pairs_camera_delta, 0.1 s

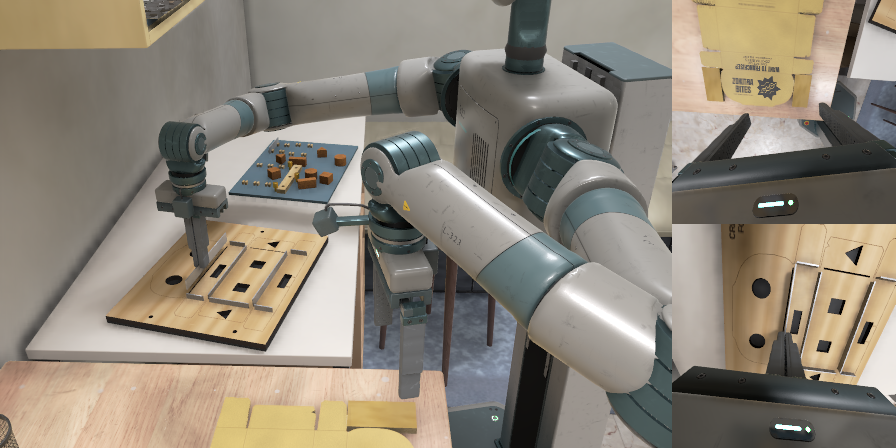R -274 73 1295, 3 87 50, 96 11 -25, 1. L 77 163 824, 3 86 50, -16 -49 86, 128. Base. Camera 761, -3 -87 -50

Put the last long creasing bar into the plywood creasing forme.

R: position x=+0 y=+2 z=+2 rotation rx=-0.1 ry=+0.0 rz=+0.1 grip=-1 | L: position x=+0 y=+0 z=+0 rotation rx=-0.1 ry=+0.0 rz=+0.0 | base forward=+0 left=+0 turn_left=+0.0
